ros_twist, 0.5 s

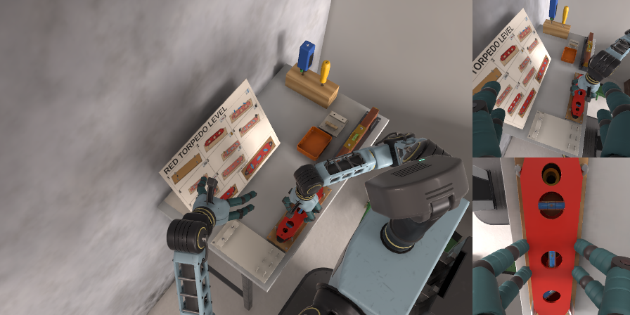R 312 -127 840, 0 1 -100, 100 0 0, 48, tips 19 -32 131, 19 33 131, -19 33 131, -19 -32 131. L 435 83 1181, 17 -76 -63, -96 -28 9, 112, tips 19 66 131, 19 -66 131, -19 -66 131, -19 66 131. Base. Camera 115 412 2204, 31 -37 -88, -80 -60 -3

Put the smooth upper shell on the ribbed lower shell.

right_twist: {linear: {x: 0.001, y: -0.002, z: -0.008}, angular: {x: -0.02, y: 0.00, z: 0.00}}
right_gripper: {position: 0.033}
right_thumb: {thumb_x: 0.000, thumb_y: 0.000, thumb_z: 0.000}
right_index: {index_x: 0.000, index_y: 0.000, index_z: 0.000}
right_middle: {middle_x: 0.000, middle_y: 0.000, middle_z: 0.000}
right_ring: {ring_x: 0.000, ring_y: 0.000, ring_z: 0.000}
left_twist: {linear: {x: 0.000, y: 0.000, z: 0.000}, angular: {x: 0.00, y: 0.00, z: 0.00}}
left_gripper: {position: 0.112}
left_thumb: {thumb_x: 0.000, thumb_y: 0.000, thumb_z: 0.000}
left_index: {index_x: 0.000, index_y: 0.000, index_z: 0.000}
left_middle: {middle_x: 0.000, middle_y: 0.000, middle_z: 0.000}
left_ring: {ring_x: 0.000, ring_y: 0.000, ring_z: 0.000}
cmd_vel: {linear: {x: 0.000, y: 0.000}, angular: {z: 0.000}}
